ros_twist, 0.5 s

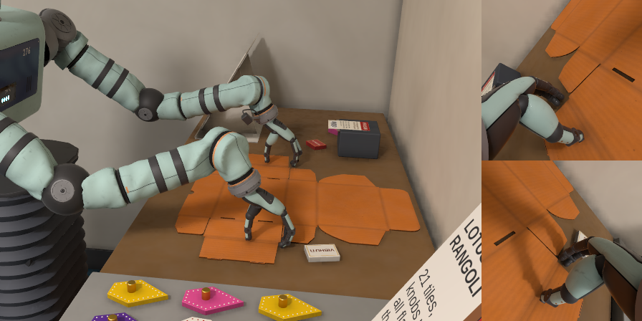R 671 -133 15, -9 0 -100, 100 0 -9, 55, tips 12 6 105, 17 75 105, 3 73 105. L 672 272 15, -9 0 -100, -100 0 9, 56, tips 13 -6 105, 17 -76 105, 3 -73 105. Base. Camera 735 -1051 556, -12 92 -38, 99 13 2

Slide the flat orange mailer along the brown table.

right_twist: {linear: {x: -0.010, y: 0.007, z: 0.000}, angular: {x: 0.00, y: 0.00, z: 0.00}}
right_gripper: {position: 0.051}
right_thumb: {thumb_x: 0.000, thumb_y: 0.000, thumb_z: 0.000}
right_index: {index_x: 0.001, index_y: -0.004, index_z: 0.002}
right_middle: {middle_x: -0.001, middle_y: -0.002, middle_z: 0.000}
left_twist: {linear: {x: -0.011, y: -0.007, z: -0.001}, angular: {x: 0.00, y: 0.00, z: 0.00}}
left_gripper: {position: 0.051}
left_thumb: {thumb_x: 0.000, thumb_y: 0.000, thumb_z: 0.000}
left_index: {index_x: 0.001, index_y: 0.005, index_z: 0.000}
left_middle: {middle_x: 0.001, middle_y: 0.004, middle_z: 0.003}
cmd_vel: {linear: {x: 0.000, y: 0.000}, angular: {z: 0.000}}
